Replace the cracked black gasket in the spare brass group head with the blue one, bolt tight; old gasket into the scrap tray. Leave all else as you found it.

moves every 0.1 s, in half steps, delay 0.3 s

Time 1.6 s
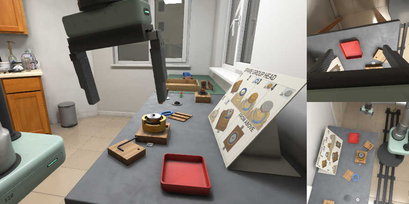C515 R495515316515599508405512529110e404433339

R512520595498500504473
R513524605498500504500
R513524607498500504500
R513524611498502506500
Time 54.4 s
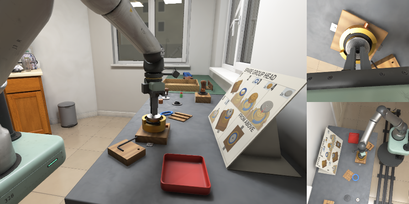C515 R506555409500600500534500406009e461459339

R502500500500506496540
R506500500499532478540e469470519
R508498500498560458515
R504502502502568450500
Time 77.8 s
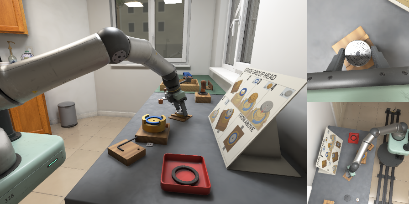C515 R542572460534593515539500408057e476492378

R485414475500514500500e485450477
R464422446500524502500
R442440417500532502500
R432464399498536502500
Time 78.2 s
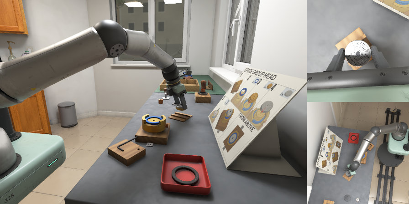C515 R541561458535593513535500406057e475487377

R429486393498538502500
R429496393500538500500e442422445
R429496393500536500500e440430449
R430498397498532500500e436438459
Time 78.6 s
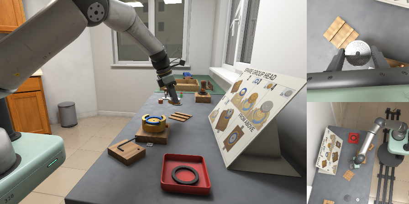C515 R528550440536593504512500401057e466468365

R436502409498526500500
R453510430500516500500
R470516455500508500500
R485512479
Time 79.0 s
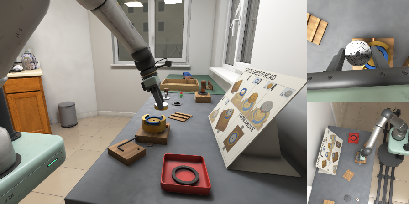C515 R514550420537593496489500401057e452452354

hold
hold
R500498500
R500500500
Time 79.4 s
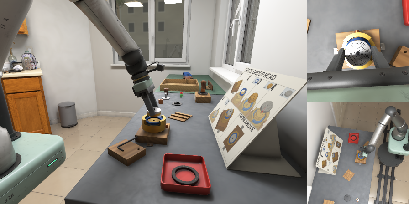C515 R507553409536593493481500402057e444447351

R500508500
R500516500
R500518500
R500516500
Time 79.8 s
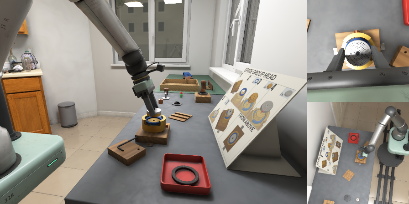C515 R507553409536593493481500402057e445447351

R500512500
R500510500
R500506500
R500506500500500500518
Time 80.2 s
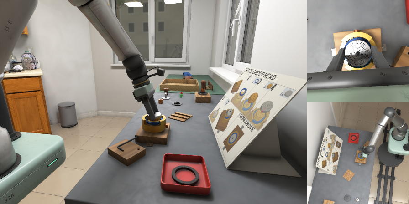C515 R507558409536593493481500402057e446448352

hold
hold
hold
hold
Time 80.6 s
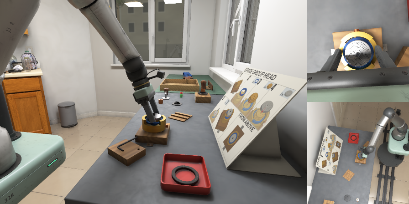C515 R507559409536593493481500402074e448449353

hold
R500480500
R500464500498494500500
R498474500488462509500e503500476
R498492500475426519500e527516467
R498500498473412521500e538522464
R496500502475408521460
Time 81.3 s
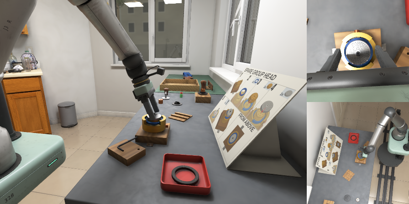C515 R507555409537593493483500402075e445448352

R498500502479406521460
R498502500481404519460
R498502500485404519500e544538462
R498502502487404519500
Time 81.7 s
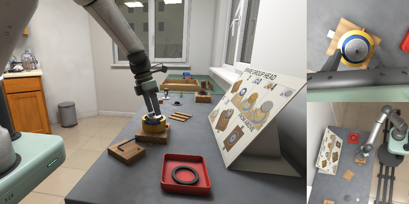C515 R506554409526596495545483412061e452452344

R500502498489404518500e546546466
R498502500493404516500
R500504500497404516500
R500504502499410516500e539552476
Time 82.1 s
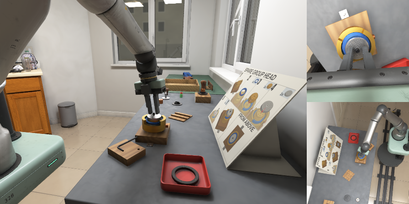C515 R506554410515599498590486459021e461460337

R500502500500444510500
hold
hold
hold
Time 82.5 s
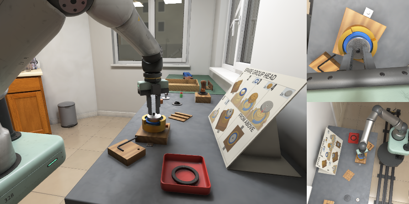C515 R506555410501600500592499538021e470471330

R500500500500500500480
R500500500
hold
hold
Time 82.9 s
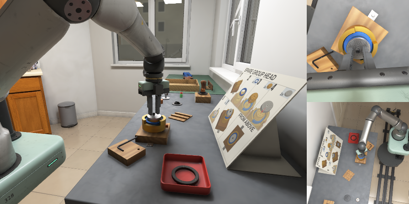C515 R506555409500600500589500546021e471472329

R500502500500508500500
R500502500500546500500
R500502500500586500500e481474517
R500502500498606500500
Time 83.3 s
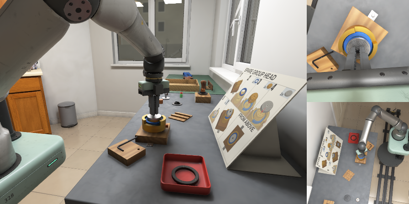C515 R506555410500600500589500546008e471472329

R500502500500608500500e477470525
R500502500500608500500
R500502500500608500500
R500502500500608500500e475474527
